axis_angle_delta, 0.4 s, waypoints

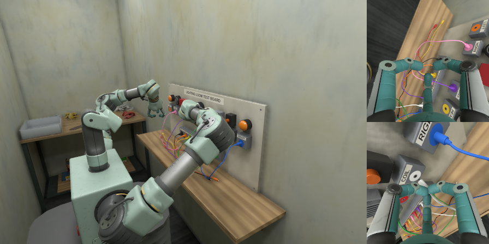R 579 37 245, 71 -1 -71, -71 1 -71, 2, tips 0 -7 129, 9 3 132, -9 3 132. L 438 479 283, 29 51 -81, 40 70 58, 23, tips 0 19 133, 16 -10 132, -17 -10 133. Base. Camera -13 -690 640, 45 84 -31, 87 -49 -4

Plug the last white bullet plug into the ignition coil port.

right position: 0.7 0.0 0.1; rotation: 0.71 -0.12 -0.69 0.3; gripper: 0.0; thumb: 0.0 0.3 -0.1; index: -1.1 -0.4 -0.8; middle: 1.1 -0.5 -0.8
left position: 0.1 0.1 0.0; rotation: 0.15 -0.63 -0.76 0.4; gripper: 2.4; thumb: 0.0 0.1 0.0; index: 0.0 0.0 0.0; middle: 0.0 0.0 0.0
base: 0.0 -0.1 0.0
